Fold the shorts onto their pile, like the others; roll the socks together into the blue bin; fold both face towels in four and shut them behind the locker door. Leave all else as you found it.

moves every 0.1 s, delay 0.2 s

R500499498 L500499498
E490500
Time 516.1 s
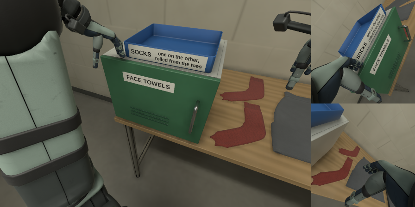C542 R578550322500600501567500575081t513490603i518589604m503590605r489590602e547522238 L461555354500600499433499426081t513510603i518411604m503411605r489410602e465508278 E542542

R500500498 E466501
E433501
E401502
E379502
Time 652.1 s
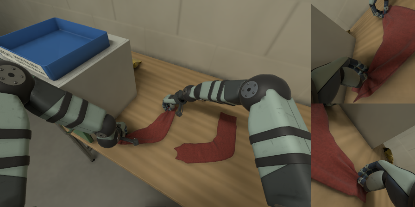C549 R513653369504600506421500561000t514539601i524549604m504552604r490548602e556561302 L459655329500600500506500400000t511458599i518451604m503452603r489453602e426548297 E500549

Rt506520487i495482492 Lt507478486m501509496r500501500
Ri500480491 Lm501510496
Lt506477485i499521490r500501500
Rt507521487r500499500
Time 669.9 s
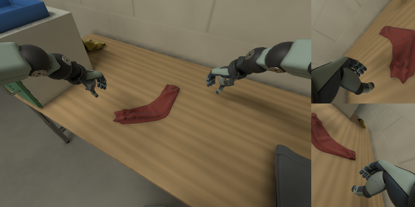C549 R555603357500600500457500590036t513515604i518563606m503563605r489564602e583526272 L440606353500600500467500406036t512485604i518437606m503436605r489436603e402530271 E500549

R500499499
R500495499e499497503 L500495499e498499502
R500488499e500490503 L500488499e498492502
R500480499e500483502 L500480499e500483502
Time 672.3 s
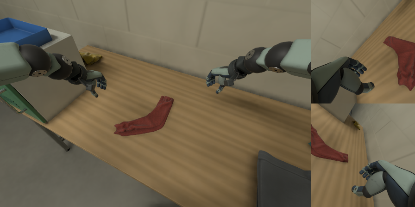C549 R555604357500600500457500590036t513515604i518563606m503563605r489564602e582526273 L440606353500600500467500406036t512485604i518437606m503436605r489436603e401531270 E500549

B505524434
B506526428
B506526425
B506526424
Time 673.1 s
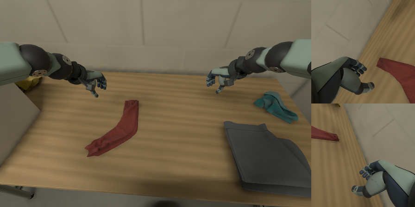C549 R555604357500600500457500590036t513515604i518563606m503563605r489564602e583526274 L440606353500600500467499406036t512485604i518437606m503436605r489436603e401531268 E500549

B504517450
B503514460
B502510472
B501505484
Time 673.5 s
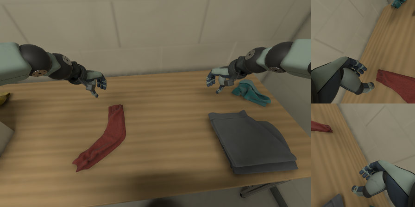C549 R555603357500600500457500590036t513515604i518563606m503563605r489564602e583526273 L441606353500600500467500406036t512485604i518437606m503436605r489436603e402531270 E500549

hold
hold
hold
hold
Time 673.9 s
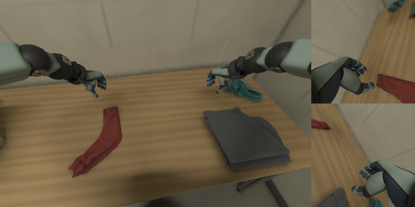C549 R555603357500600500457500590036t513515604i518563606m503563605r489564602e583526272 L440606352500600500467500406036t512485604i518437606m503436605r489436603e402531271 E500549

hold
E502500
E517504
E544510
E573516
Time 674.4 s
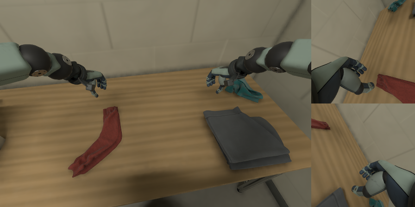C549 R555603357500600500457500590036t513515604i518563606m503563605r489564602e583526272 L441606353500600500467500406036t512485604i518437606m503436605r489436603e402531271 E500549

E589520
E583518
E557513
hold
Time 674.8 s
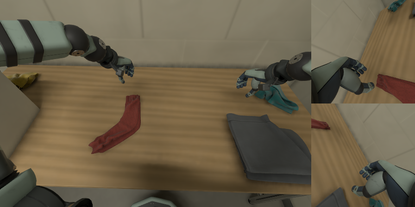C552 R585602339500600500481500598036t513515604i518563606m503563605r489564602e591525249 L473605363500600500445500417036t512485604i518437606m503436605r489436603e415529294 E514552

hold
hold
hold
hold
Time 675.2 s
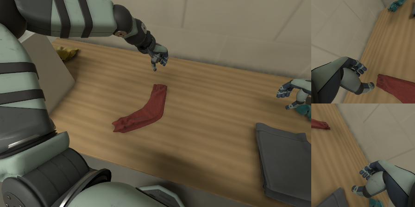C554 R605601320500600500500500600036t513515604i518563606m503563605r489564602e594524231 L500604365500600500429500429036t512485604i518437606m503436605r489436603e430528308 E526554

hold
L492502495500501500500r500501500
L484505490500502500500t500499500m500501500
L475509485500503500500
L468512482500503500500t500498500i500501500m500502500r500502500
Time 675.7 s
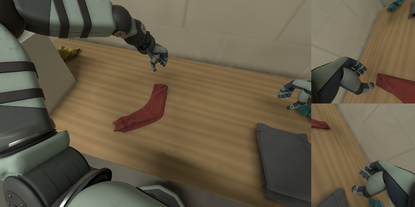C555 R605601319500600500500500600036t513515604i518563606m503563605r489564602e594524230 L498604364500600500429499430036t512485604i518437606m503436605r489436603e429528308 E526554

L465515479500504500500t501496500i500504500
L463517478500505500500t500499500i500502500
L464518478500505500500t500497500i500503500m500501500
L466519478500505500500t500499500i500500499m500501500r500501500
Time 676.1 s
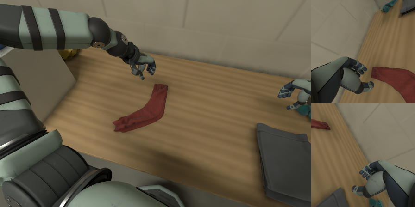C555 R606601319500600500500500600036t513515604i518563606m503563605r489564602e594524230 L483611355500600500424500435031t513482604i518440606m503438605r489438603e411534303 E526554

L468520478500505500500m500501500e465529485
L472519479500505500500i500500499m500502500r500502500e466537486
L479517482500504501500t500498500i500502500m500501500e468558492
L484514486500503501500t501491498i500506499m500502499
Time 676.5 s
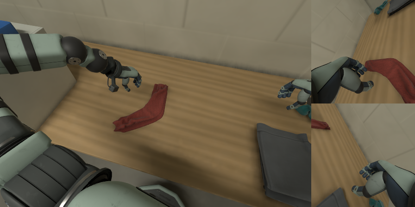C555 R606601320500600500500500600036t513515604i518563606m503563605r489564602e594524231 L471619347500600500420500440029t513481604i518440605m503439605r489439603e398543297 E526554

L485513488500503500500t500499500i500499501m500501500
L484516486500504500500t500502500i500498500m500500501
L482521482499504501500i500497501m500499500e495560485
L481523480499505501500e495542479
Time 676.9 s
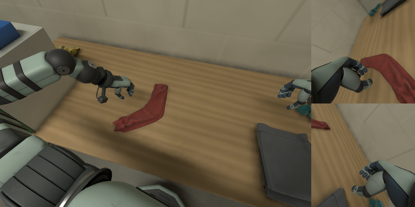C555 R606601320500600500500500600036t513515604i518563606m503563605r489564602e594524230 L464625342501600501417501445023t513477604i518442605m503441605r489440603e387571294 E526554

L481524481500505501500e494527476
L484524483500505500500e494518476
L486524484500505500500e494511477
L488523486500505500500e496509480
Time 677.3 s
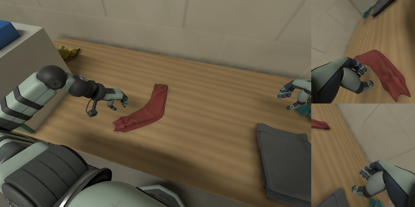C555 R606601320500600500500500600036t513515604i518563606m503563605r489564602e594524231 L455637334500600500412500452028t513481604i518440605m503440605r489440603e384595282 E526554

L490522487500505501500e498511483
L494517490
L496513492500502500500
L498507495
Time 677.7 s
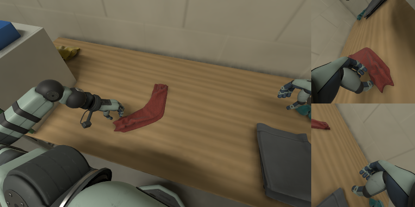C554 R606601320500600500500500600036t513515604i518563606m503563605r489564602e594524231 L451646329500600500409500457028t513481604i518440605m503440605r489440603e383599275 E526554

L500502498500501500500
hold
hold
hold
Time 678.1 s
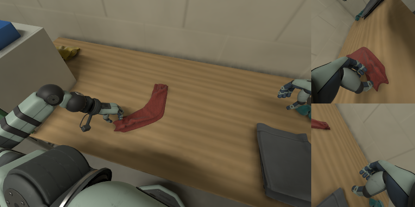C554 R606601320500600500500500600036t513515604i518563606m503563605r489564602e594524231 L450649328500600500409500459028t513481604i518440605m503440605r489440603e383601273 E526554

hold
L500504498500500499500
L500509497501500498500
L500514497502500497500
L501518497502500496500
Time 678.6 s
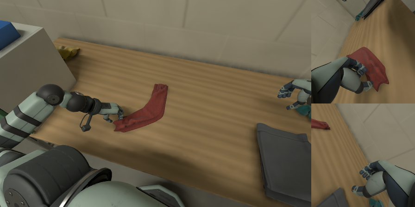C554 R606601320500600500500500600036t513515604i518563606m503563605r489564602e594524231 L450649327500600500409500459028t513481604i518440605m503440605r489440603e383601272 E526554

L501519498502500496500
L500517498502500497500e504513489
L500514498501500498500
L500511499
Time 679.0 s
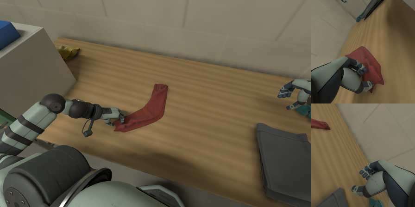C554 R606601320500600500500500600036t513515604i518563606m503563605r489564602e594524231 L451657327506600503409506459028t513481604i518440605m503440605r489440603e384606267 E526554

L500509499
L500506499
L500504499
Lm500500501
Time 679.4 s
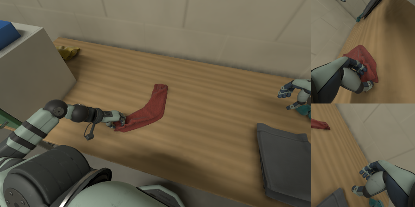C554 R606601320500600500500500600036t513515604i518563606m503563605r489564602e594524231 L451662327508600504409509459028t513481604i518440605m503440605r489440603e385609265 E526554

Lt500500501
hold
Lm500500501
hold
Lt500498500i500502500m500502500r500502500
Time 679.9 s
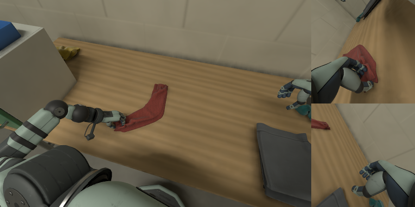C554 R606601320500600500500500600036t513515604i518563606m503563605r489564602e594524232 L451662327508600504409508459028t513481605i518441605m503441605r489440603e385609266 E526554

Lt500496500m500501500r500504500
Lt501488498i500507499m500503499r500506500
Lt502476493i499513496m500507498
Lt504465485i499520493m500511496r500504500
Lt502477490i499515495m500508498r500504500
Lt501492497i500508498m500504500r500504500
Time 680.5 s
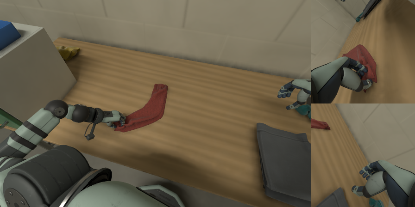C554 R606601320500600500500500600036t513515604i518563606m503563605r489564602e594524232 L451662327508600504409508460014t513472603i518446605m503444604r489445603e385609266 E526554

Lt500498500i500506499m500501501
Lt500501501i500504500r500503500
Lt500502501i500503500m500500501r500501500
L499503498t499505502i500500501m500499501r500499500
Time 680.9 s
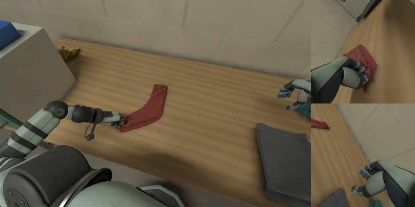C554 R606601320500600500500500600036t513515604i518563606m503563605r489564602e594524231 L451662327508600504409509459002t514464601i517451604m503449603r489451603e385609265 E526554

Lt499508503i500497501m500497502r500498500
Lt499509503m500499502r500497500
Lt500504502i500500501m500501502r500500499
Lt500496499i500502499m500500501r500503500
Lt502482493i500510496m500504498r500505500
Lt503473487i499515494m500507497
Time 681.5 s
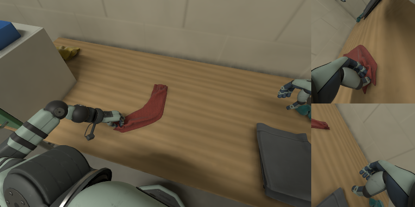C554 R606601320500600500500500600036t513515604i518563606m503563605r489564602e594524231 L451662327508600504409509459008t513470604i517450605m503449605r489449602e385609266 E526554

Lt504471483i499518492m501508496r500503500
Lt505471482i499519491
Lm501507497
Lt505471482i498520491m500508497r500501500
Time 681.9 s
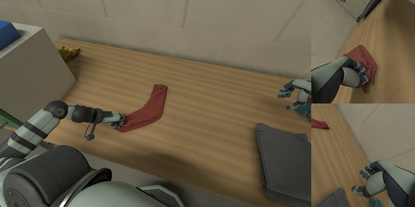C554 R606601320500600500500500600036t513515604i518563606m503563605r489564602e594524231 L451662327508600504409509459000t513464602i518452604m504452603r489454602e385609265 E526554

Lr500501500
hold
Lt504470481i498521490m500508497r500502500
hold
hold
Li499522490m501508496
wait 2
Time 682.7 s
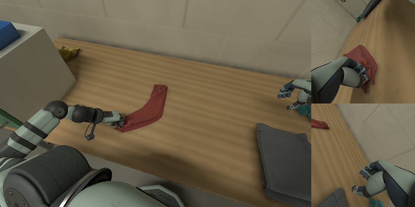C554 R606601320500600500500500600036t513515604i518563606m503563605r489564602e594524231 L451662327508600504409509460000t513464603i517452605m503453604r489456603e385609265 E526554

hold
L499501499499500502500t505469480m500508496r500501500
L500499499498500504500i499522489
L502495500497500505500
L504491501497500506500t505469481m501509496
L506489501497500507500
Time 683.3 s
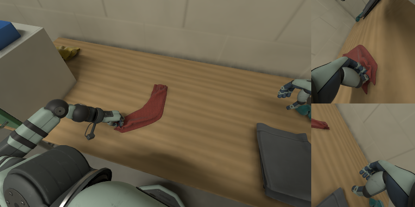C554 R606601320500600500500500600036t513515604i518563606m503563605r489564602e594524231 L451662327506600503409506460000t513463602i517452605m503453604r489457603e384608267 E526554

L507487501497500508500
L507488502496500510500
L509489503496500510500i498523489e503447544
L509490504496499509500e508425547
